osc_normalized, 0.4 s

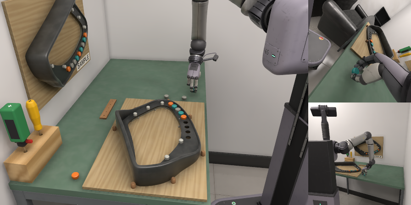R 255 -333 35, 0 0 -100, 44 90 0, 16, tips 13 24 104, 20 52 105, 5 53 105, -8 35 49. Base. Camera 571 729 583, -11 -87 -49, -99 13 -1

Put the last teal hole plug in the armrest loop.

[0.212, 0.528, 0.071, -0.004, -0.002, -0.021, 0.98, 0.003, 0.009, 0.001, 0.000, -0.006, 0.000, 0.000, 0.000, 0.000, 0.000, 0.006, -0.007, 0.000, 0.000, 0.000]
